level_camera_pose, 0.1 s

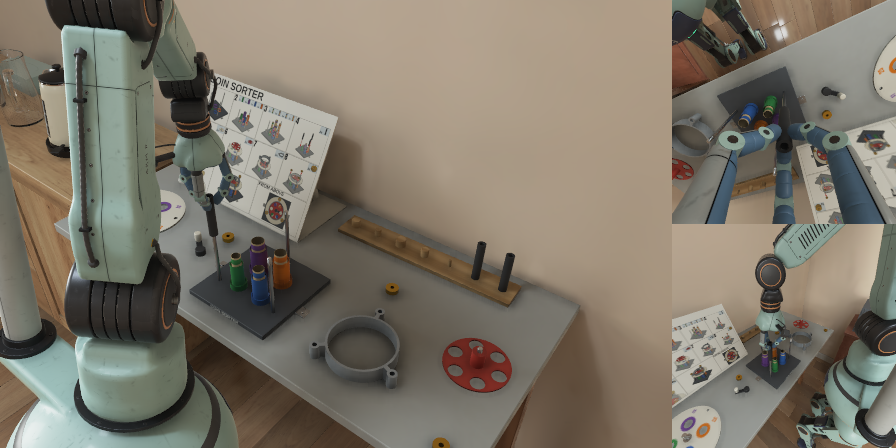R -236 630 926, 3 100 2, -1 -2 100, 11, tips 0 -12 146, 12 7 146, -13 8 146. Base. Camera 847, 1 59 80, 100 -1 0
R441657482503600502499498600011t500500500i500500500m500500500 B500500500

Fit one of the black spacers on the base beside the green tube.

R441666482503600502499498600000t500515492i482488488m521489487
